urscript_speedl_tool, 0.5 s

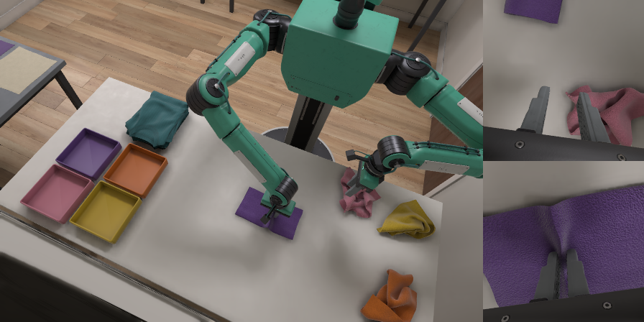R 163 1030 373, -1 100 0, -90 -1 43, 9. L 401 867 405, -24 97 -10, 37 18 91, 33. Base. Camera 1049, 3 86 50, 100 -4 0

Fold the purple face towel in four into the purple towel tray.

speedl(in_tool([0.001, 0.000, -0.056, 0.00, 0.00, 0.00]), a=5) # right
rq_move(241) # right
speedl(in_tool([0.000, 0.000, 0.000, 0.00, 0.00, 0.00]), a=5) # left
rq_move(178) # left
set_base([0.000, 0.000, 0.000])
